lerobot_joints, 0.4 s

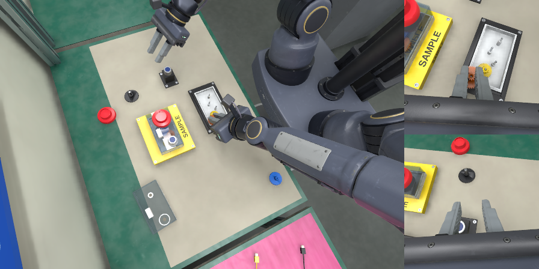R joints 6 18 -23 123 92 18 48, 473 -319 120, 65 16 -74, 23 -97 0, 32. L joints -2 45 25 124 67 -4 54, 379 -65 70, 17 -61 -78, -96 -27 0, 10. Torso joints 499. Camera 562 127 687, -19 -24 -95, -91 42 7
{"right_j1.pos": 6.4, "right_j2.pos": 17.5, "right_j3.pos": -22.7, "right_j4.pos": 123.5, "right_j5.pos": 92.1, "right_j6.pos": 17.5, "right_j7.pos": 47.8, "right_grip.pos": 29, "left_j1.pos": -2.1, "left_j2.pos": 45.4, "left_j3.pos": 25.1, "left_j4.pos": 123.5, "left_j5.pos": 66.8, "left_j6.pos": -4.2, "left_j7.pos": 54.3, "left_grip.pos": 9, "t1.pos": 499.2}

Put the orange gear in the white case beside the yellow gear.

{"right_j1.pos": 6.4, "right_j2.pos": 17.5, "right_j3.pos": -22.8, "right_j4.pos": 123.5, "right_j5.pos": 92.1, "right_j6.pos": 17.6, "right_j7.pos": 47.8, "right_grip.pos": 29, "left_j1.pos": -4.0, "left_j2.pos": 52.2, "left_j3.pos": 31.9, "left_j4.pos": 123.1, "left_j5.pos": 63.7, "left_j6.pos": -11.0, "left_j7.pos": 56.3, "left_grip.pos": 0, "t1.pos": 499.3}
